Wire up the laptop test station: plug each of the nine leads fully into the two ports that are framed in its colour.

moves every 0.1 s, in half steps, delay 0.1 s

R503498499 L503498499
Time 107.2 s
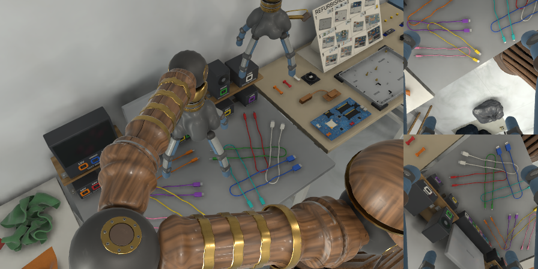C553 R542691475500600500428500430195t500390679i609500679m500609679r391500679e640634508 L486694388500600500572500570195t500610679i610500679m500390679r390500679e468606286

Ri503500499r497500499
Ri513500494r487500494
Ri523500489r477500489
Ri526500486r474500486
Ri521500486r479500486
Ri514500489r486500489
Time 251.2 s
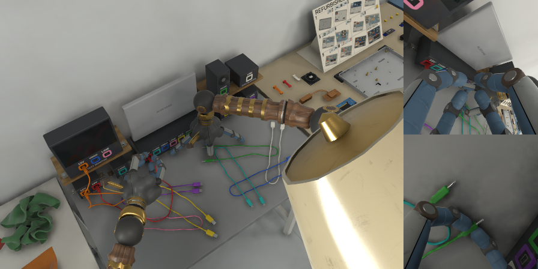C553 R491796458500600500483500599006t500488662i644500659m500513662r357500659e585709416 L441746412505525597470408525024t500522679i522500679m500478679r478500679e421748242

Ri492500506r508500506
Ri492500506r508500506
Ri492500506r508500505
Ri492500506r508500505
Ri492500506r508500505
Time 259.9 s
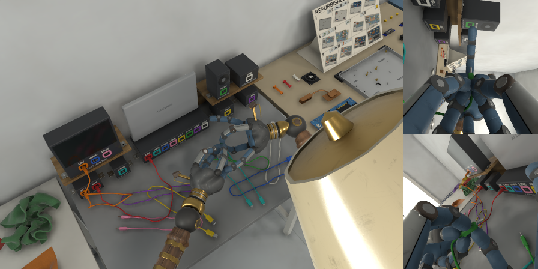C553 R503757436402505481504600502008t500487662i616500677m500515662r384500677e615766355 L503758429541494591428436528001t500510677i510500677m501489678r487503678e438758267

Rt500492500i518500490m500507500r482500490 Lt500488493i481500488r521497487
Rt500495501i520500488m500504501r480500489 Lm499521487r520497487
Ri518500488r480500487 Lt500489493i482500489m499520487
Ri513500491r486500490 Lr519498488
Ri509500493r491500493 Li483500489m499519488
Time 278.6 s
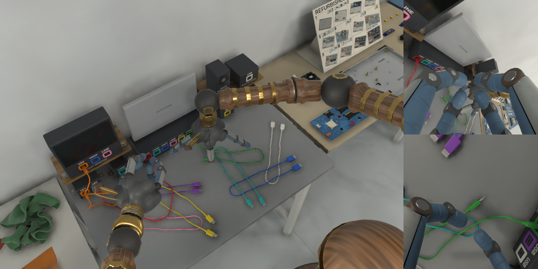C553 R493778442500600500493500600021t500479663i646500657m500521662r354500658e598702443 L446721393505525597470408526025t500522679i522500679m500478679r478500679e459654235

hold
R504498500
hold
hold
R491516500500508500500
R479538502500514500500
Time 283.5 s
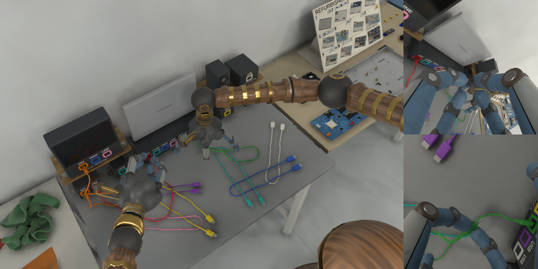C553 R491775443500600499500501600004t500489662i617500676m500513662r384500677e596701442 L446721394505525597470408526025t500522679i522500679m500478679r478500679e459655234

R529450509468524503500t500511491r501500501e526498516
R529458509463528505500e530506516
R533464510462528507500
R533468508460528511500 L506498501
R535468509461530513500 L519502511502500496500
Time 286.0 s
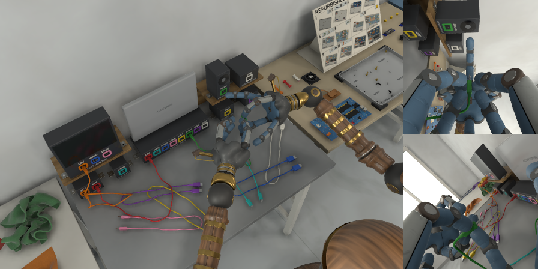C553 R523738449406494466495600499004t500489662i616500676m501512663r384500677e657767398 L518738441525502597434427518025t500522679i522500679m500478679r478500679e482746271

L523498504
R503496497 L516498503
L508498501
hold
hold
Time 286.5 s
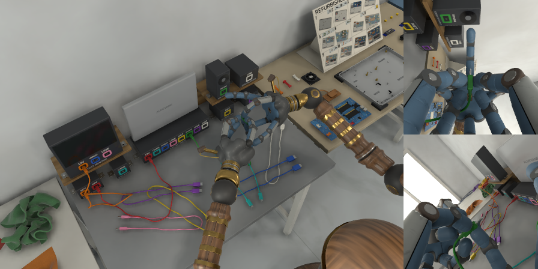C553 R523738449406494466494600498004t500489662i616500676m501512663r384500677e657768398 L523738443526502596434427520025t500522679i522500679m500478679r478500679e483747273

hold
L503498497
hold
hold
R502498496
hold
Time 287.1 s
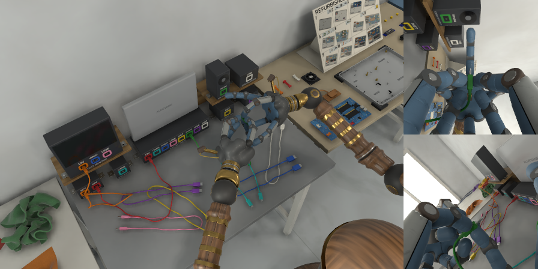C553 R523738449406494466494600498004t500489662i616500676m501512663r384500677e657767398 L523738443526502596434427520025t500522679i522500679m500478679r478500679e483747273

R501498498
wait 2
L506502496503492497500
L507504494505486494500t500497500i498500500m500503500r503500500
R503498497501500503500 L507500494504490495500t500492500i492500500m500508500r505500500
R503498499 Lt500495500i490500500m500505500r506500500
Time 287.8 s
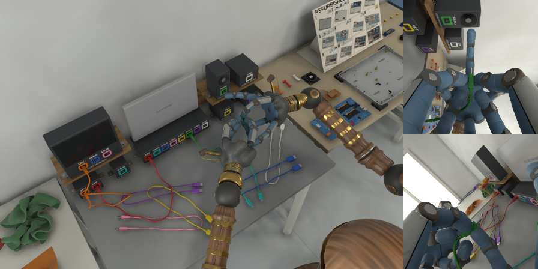C553 R523738449406494466494600499004t500489662i616500676m501512663r384500677e657768398 L523738442521499598431429514022t500520679i521500679m500479679r479500679e495756271

Lt500495500i495500500m500506500r506500500
Lt500496500i495500500m500505500r506500500
Lt500497499i496500498m500505498r505500498
Lt500491495i487500493m499514492r513500492
Lt500486492i479500487m499522486r522499486
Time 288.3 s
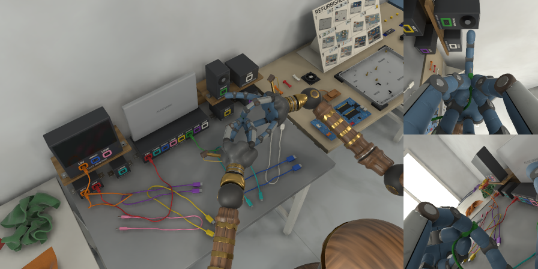C553 R523738449406493466493600499004t500489662i616500676m501512663r384500677e657768398 L523739442520499598431429513008t500513679i513500679m501485680r485501680e495756271

Lt500484491i477500485m499525484r524499484
Lt500485491i476500485m498525484r525499484
Li477501485
L503498499t500487492i479501487m498523486r522499486
L504498500t500488492i480501487m498522486
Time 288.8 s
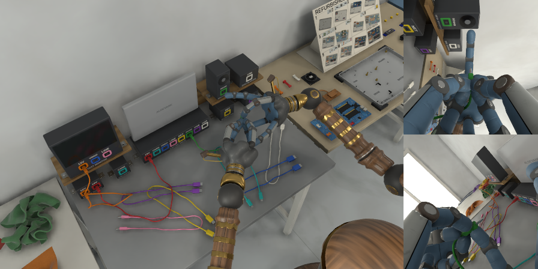C553 R523738449406493466493600499004t500489662i616500676m501512663r384500677e657768398 L523738442520499598431429513002t500510677i509499677m502488678r488501678e495756271

L505498498t500488493i481500488m498521487r520498487
L505498498t500489493i482500488m498520488r519498488
L504498500m498519488
Rt500508494m499487490 Lt500490494i483500490m498519489r518498489
Rt500503498m500495497 Lm498518489
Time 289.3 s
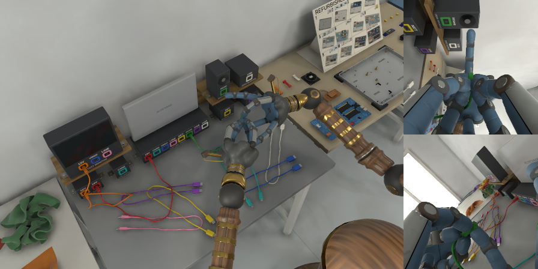C553 R523738449406493466493600499004t500489662i616500676m501512663r384500677e657768398 L524738442520499598431429513003t500510677i510500677m502488678r488502678e496756271

Rt500499500m500501500 Li484500490
Rt500499500m500501500 Lm498517489r517498489
Rt500498499m500502499 Lt500491494i485500490m498517490r516498490
Rt500498499m500502499 Lt500491495i485500491
Rt500494500i507500497m500506500r493500497
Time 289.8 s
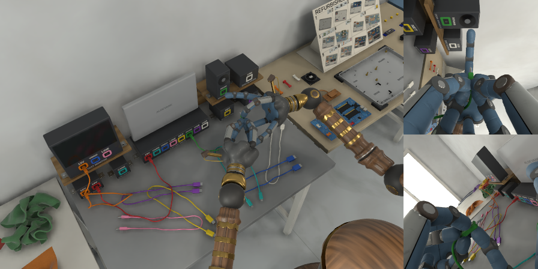C553 R523738449406493466493600499009t500486663i616500676m501515662r384500677e657768398 L524738442520499598431429513003t500510677i510500677m502488678r487502678e496756271

Rt500492500i518500490m499507500r483500491 Lt500490494i484500490m498518489r517498489
Rt500495501i520500488m499505501r481500489 Lm498517490r517498490
Rt500498500i519500487r484500490 Lt500491494i485500491r516498490
Ri514500490r488500491 Lm498516490
Ri509500493r490500491 Lt500491495r516498491
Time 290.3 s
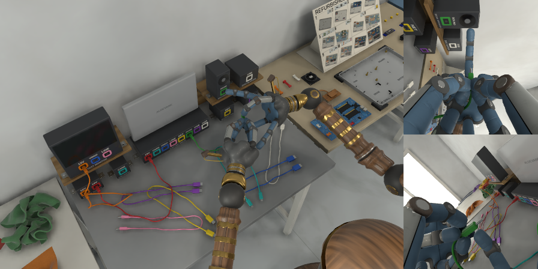C553 R523738449406493466493600499022t500479663i636500665m500521663r365500667e657768398 L524738442520499598431429513003t500510677i510500678m502488678r487502678e496756271

Ri505500496r492500493 Lt500490494i484500490m498518489r517498489
Li483500489m498519488r518498488
Lm498518489r518498489
Li483500490
hold
hold
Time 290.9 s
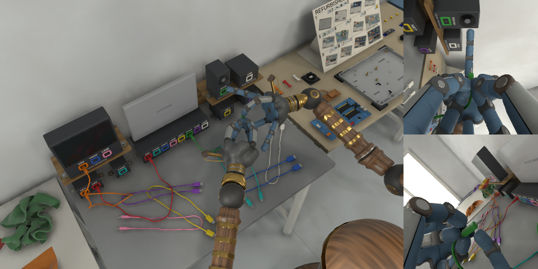C553 R523738449406493466493600499022t500479663i645500658m500521663r354500657e657768398 L524738442520499598431429513003t500510677i510500677m502488678r488502678e496756271

R513500501
R524500506501500498500 Li484500490
R533500510502500495500 Lr517498490
R536500512503500488500 Lm498517490
R537498515508500477500
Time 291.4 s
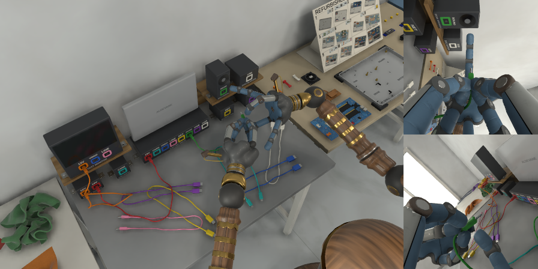C553 R527738451406495466495600500022t500479663i645500658m500521663r354500657e658768397 L524738442520499598431429513003t500510677i510500678m502488678r487502678e496756271

R537496515514498465500t500497500m500503500 L501498498499500502500
R537496515515496456500 L497500503497498507500
R539496515517494453500e534452590 L493500510493494515500i485500491e521516516
R539496520520488452500 L497500516490492526500t500491495r516498490e536526527
R541498521520484452500 L502500521486490535500e537528539
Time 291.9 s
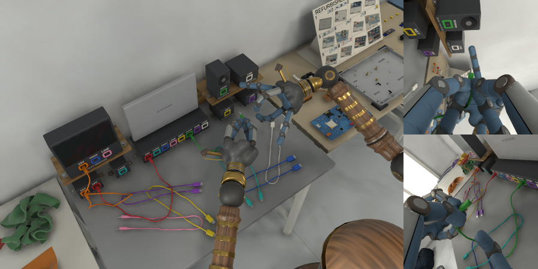C553 R538740456413535465532594514028t500477663i645500658m500524663r354500657e667757416 L523739444517504598437424514003t500510677i510500678m502488678r487502678e499759274

R539498520521480454500 L504502526483486543500
R537498519522478457500 L502504529481486546500
R537498519523478460500 L504504530481488546500i486500491m498516491r516498491
R536498516524476462500 L505506533481488546500m498515491r515498491e512506576
R536498516525476465500 L505506533480488544500t500492495i486500492e506500579
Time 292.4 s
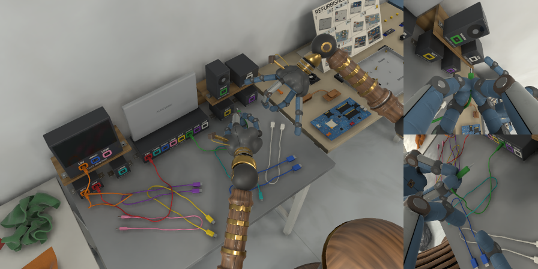C553 R550741462442573463561568540028t500476663i645500658m500524663r354500657e668736440 L523741452501525597471407524003t500510678i510500678m502488678r487502678e505763291

R535498516526478466500 L507508534481490542500i487500492e479482581
R535498516526480466500e499418556 L507510538481492542500e445456589
R535498516528478467500e512398560 L506508540478492543500t500502501i502500501m498501500r501498500e442446599
R538500517532476468500e519386559 L505508542478492545500
R542502519534476469500e518380552 L504510544478492545500t500501501m498501500r502498500
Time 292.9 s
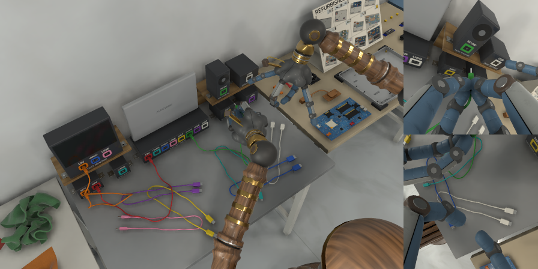C553 R560742467473593474566537565028t500476663i645500658m500524663r354500657e669718453 L523744462482539590503408540004t500511678i511500678m502487679r487502679e496755310

R546500521532474473500e521382542 L504512544475492546500m497503499r503497499
R551502523530468478500e524394530 L504514544473494545500r504497499
R560504527522462486500e534432513 L498518548475494541500
R569504531510458493500e547472497 L495522550478496534500m497505498r505498498
R573506533503454499500e558488489 L492522547486498522500r505498498
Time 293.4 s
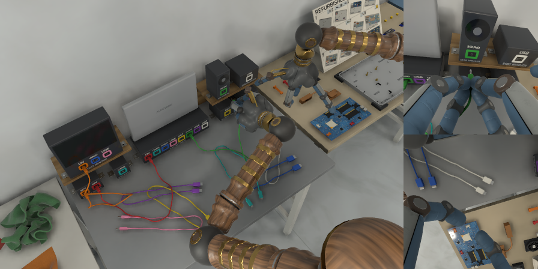C553 R575744475499600499548501588028t500476663i645500658m500524663r354500657e678689463 L522749475458546578535429561008t500513679i512500679m501485680r486500680e492741339

R568506533500452500500 L487520538494498508500m497506497r506498497
R558504528500454500500 L486514527m497506497
R545504522501460498500 L487506514m497507497r506497497
R536502516501468498500 L491500505r507497497
R529500513500478500500 L495498502m496507496r507497496
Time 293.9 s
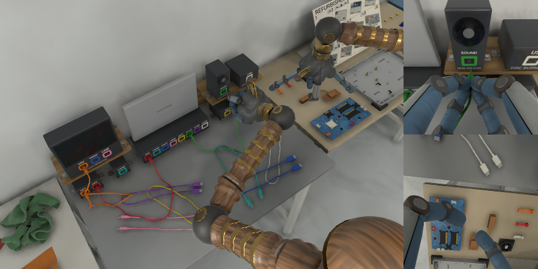C553 R593746485500600500503500600028t500476663i645500658m500524663r354500657e694687459 L519754485452547574541438567007t500513679i513500679m501486680r486501680e494735348

R520500509500488500500 Lm496508496
Lm496508496r507497496
R501498498 Lm496508495r508496496
hold
R499498497500500500500 Lm496508495r508496495
